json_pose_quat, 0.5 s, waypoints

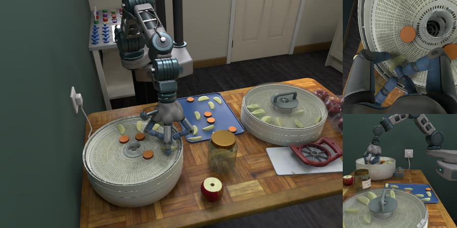R 679 -28 132, 24 -5 -97, -95 22 -24, 23, tips 0 -46 158, 21 0 125, 0 -4 146, -21 0 125. Base. Camera 1352 -114 772, -79 12 -60, 18 98 -5
{"arm": {"position": [0.679, -0.028, 0.132], "rotation": [0.076, -0.617, 0.777, -0.095], "gripper": 0.023, "thumb": [0.000, -0.046, 0.158], "index": [0.021, 0.000, 0.125], "middle": [0.000, -0.004, 0.146], "ring": [-0.021, 0.000, 0.125]}, "base": [0.000, 0.000, 0.000]}

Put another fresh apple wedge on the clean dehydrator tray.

{"arm": {"position": [0.645, 0.005, 0.166], "rotation": [0.086, -0.650, 0.749, -0.093], "thumb": [0.000, -0.045, 0.157], "index": [0.020, 0.000, 0.124], "middle": [0.000, -0.004, 0.147], "ring": [-0.020, 0.000, 0.124]}}
